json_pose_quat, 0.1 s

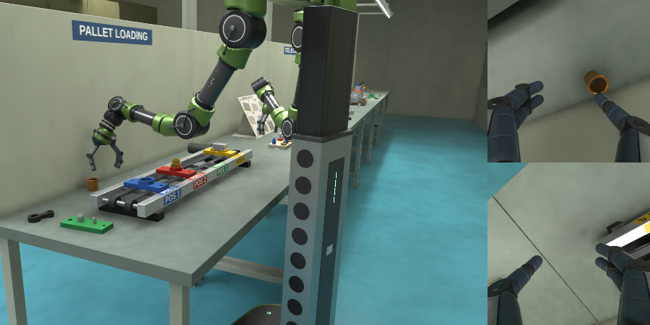R 401 -435 167, 0 0 -100, 21 98 0, 80, tips 0 -49 145, 12 48 147, -12 48 147. L 634 370 90, -1 0 -100, 25 97 -1, 76, tips 0 47 145, 12 -46 146, -12 -46 147. Base. Camera -764 1326 525, 58 -78 -24, -80 -61 3
{"right": {"position": [0.401, -0.435, 0.167], "rotation": [0.002, 0.105, 0.994, -0.002], "gripper": 0.080, "thumb": [0.000, -0.049, 0.145], "index": [0.012, 0.048, 0.147], "middle": [-0.012, 0.048, 0.147]}, "left": {"position": [0.634, 0.370, 0.090], "rotation": [0.004, -0.126, -0.992, 0.002], "gripper": 0.076, "thumb": [0.000, 0.047, 0.145], "index": [0.012, -0.046, 0.146], "middle": [-0.012, -0.046, 0.147]}, "base": [0.000, 0.000, 0.000]}

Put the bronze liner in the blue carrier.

{"right": {"position": [0.401, -0.435, 0.168], "rotation": [0.001, 0.105, 0.994, -0.002], "thumb": [0.000, -0.050, 0.145]}, "left": {"position": [0.640, 0.422, 0.074], "rotation": [0.000, -0.078, -0.997, -0.002], "thumb": [0.000, 0.048, 0.145], "middle": [-0.012, -0.046, 0.146]}}
